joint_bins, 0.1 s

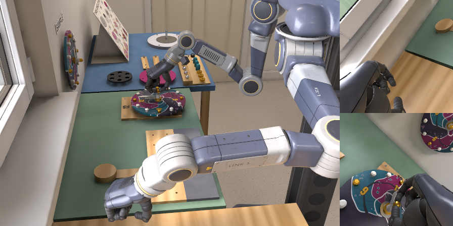R joints 31 10 -24 109 16 -82 -17, 472 -213 60, 2 0 -100, 97 24 2, 1, tips 18 35 106, 19 58 108, 7 45 63, -10 43 56, -22 42 51. L joints 87 78 -85 72 99 -61 -38, 476 514 142, -1 0 -100, -95 30 0, 12, tips 17 -28 106, 17 -66 108, 6 -43 74, -10 -40 66, -21 -39 59. Torso joints 595. Base. Camera 358 1080 760, 4 -85 -52, -100 -5 -1

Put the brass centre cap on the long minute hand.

128 127 128 128 128 129 127 0 128 129 128 128 127 128 128 128 128 128 128 128 128 128 128 128 128 128 128 128 128 128 33 128 128 128 128 128 128 128 128 128 128 128 128 128 128 128 128 128 128 128
